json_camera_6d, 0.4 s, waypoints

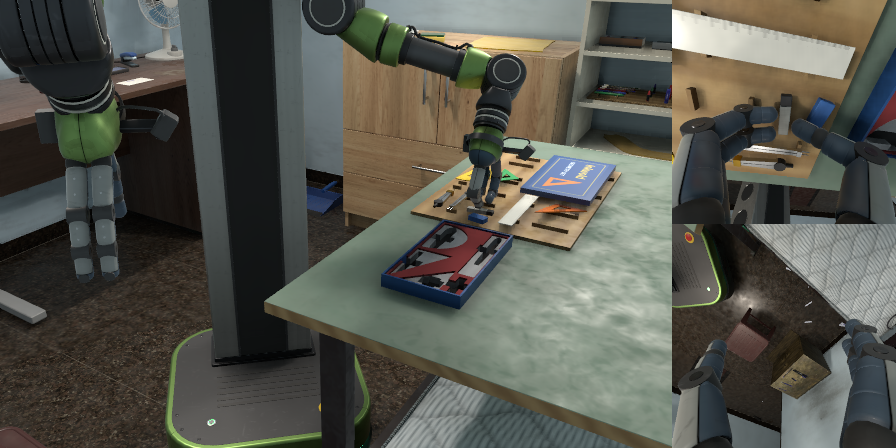R -239 9 660, 1 91 42, 18 41 -90, 126, tips 0 -75 146, 12 74 147, -12 74 147. L 274 -36 1192, 1 91 42, -48 37 -80, 14, tips 0 16 129, 12 -15 131, -12 -15 131. Base. Camera 1247, -1 -91 -41
{"right": {"position": [-0.239, 0.009, 0.660], "rotation": [0.984, -0.079, 0.157, 0.175, 0.409, -0.895], "gripper": 0.126, "thumb": [0.000, -0.075, 0.146], "index": [0.012, 0.074, 0.147], "middle": [-0.012, 0.074, 0.147]}, "left": {"position": [0.274, -0.036, 1.192], "rotation": [0.880, 0.193, -0.434, -0.475, 0.368, -0.799], "gripper": 0.014, "thumb": [0.000, 0.016, 0.129], "index": [0.012, -0.015, 0.131], "middle": [-0.012, -0.015, 0.131]}, "base": [0.000, 0.000, 0.000]}

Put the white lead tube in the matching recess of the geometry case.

{"right": {"position": [-0.239, 0.009, 0.660], "rotation": [0.984, -0.080, 0.156, 0.175, 0.409, -0.895], "gripper": 0.126, "thumb": [0.000, -0.075, 0.146], "index": [0.012, 0.074, 0.147], "middle": [-0.012, 0.074, 0.147]}, "left": {"position": [0.274, -0.026, 1.196], "rotation": [0.887, 0.187, -0.422, -0.462, 0.371, -0.806], "gripper": 0.014, "thumb": [0.000, 0.016, 0.129], "index": [0.012, -0.015, 0.130], "middle": [-0.012, -0.015, 0.130]}, "base": [0.000, 0.000, 0.000]}
